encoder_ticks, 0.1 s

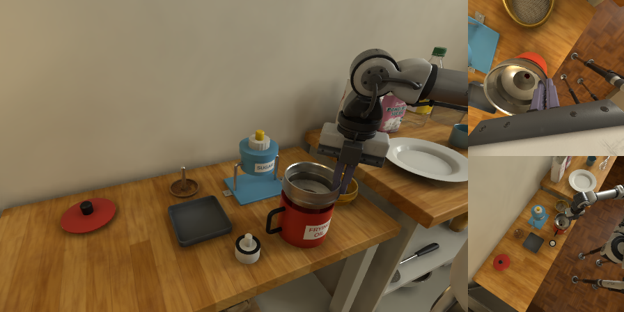R joints 102 105 -69 133 -64 94 -85, 515 -164 146, 0 1 -100, -86 -50 -1, 4. Torso joints 600. Camera 299 270 474, 68 -52 -52, -60 -80 3
3207,3247,1262,3559,1315,3115,1076,4,600

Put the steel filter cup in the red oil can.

3208,3242,1253,3565,1305,3109,1078,0,600
